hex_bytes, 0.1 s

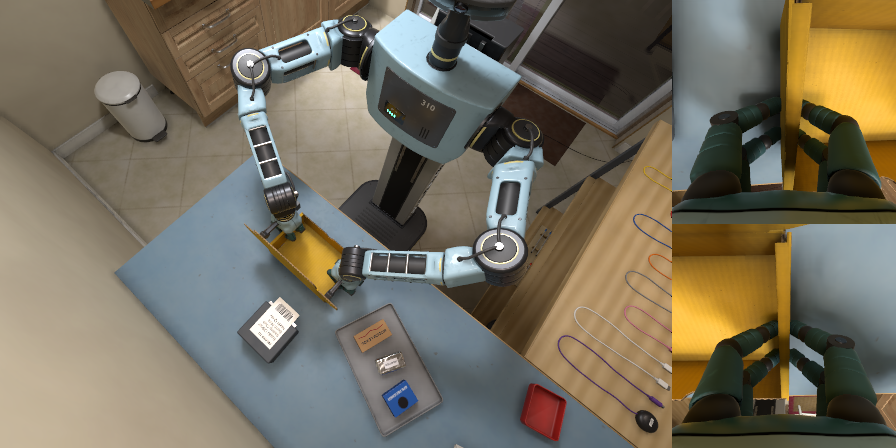R -114 913 351, 0 100 1, -74 -1 67, 2, tips 19 -9 130, 19 10 130, -19 10 130, -19 -9 130. L 55 935 202, -5 100 5, -75 -7 66, 3, tips 19 11 128, 19 -8 127, -19 -8 127, -19 11 128. Base. Camera 963, 3 93 38, 100 -3 0

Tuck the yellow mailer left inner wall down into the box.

800800800800800800FEB800800800800800800800800800800800800800800800800800800FFF80080080080080080080080080080080080083F86E801
